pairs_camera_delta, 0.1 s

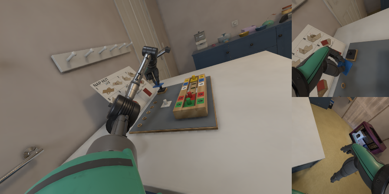R 278 -63 -63, 38 87 30, 87 -45 20, 96, tips 15 -12 123, 21 106 124, 4 106 125, -13 107 122, -28 104 102. L 71 -93 766, 35 84 41, 31 31 -90, 9, tips 15 -33 124, 24 -57 126, 6 -58 126, -10 -40 61, -21 -39 55. Base. Head 72 11. Camera 291, -38 -87 -30

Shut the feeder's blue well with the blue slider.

R: position x=+0 y=+0 z=+0 | L: position x=+15 y=+0 z=-24 rotation rx=+3.0 ry=+8.8 rz=+2.1 grip=-9 thumb thumb_x=+1 thumb_y=-13 thumb_z=-4 index index_x=-1 index_y=+7 index_z=-2 middle middle_x=+0 middle_y=+7 middle_z=-4 ring ring_x=+0 ring_y=+0 ring_z=-3 little little_x=+0 little_y=+0 little_z=-2 | base forward=+0 left=+0 turn_left=+0.0
